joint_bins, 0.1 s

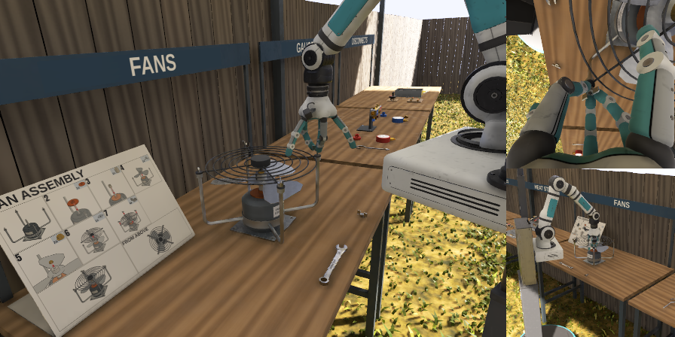R joints -13 12 125 0 43 36, 469 92 225, 0 0 -100, 92 -40 0, 10, tips 0 -12 146, 96 -31 142, 7 11 146, -8 11 146, -96 -31 141. Torso joints 791. Base. Camera -227 779 526, 78 -51 -35, -57 -82 -6

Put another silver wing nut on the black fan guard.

128 128 128 128 128 128 0 128 129 127 126 128 129 128 128 128 128 128 128 129 128 129 128 128 128 128
